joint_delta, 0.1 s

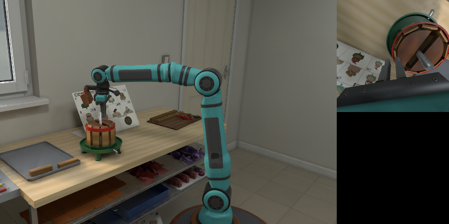R joints -32 4 91 -6 82 -12, 623 325 196, 9 -8 -99, -70 70 -11, 14. Base. Camera -733 1117 671, 70 -66 -28, -68 -74 4

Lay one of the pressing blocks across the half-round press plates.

R499502486500513497500 B500500500
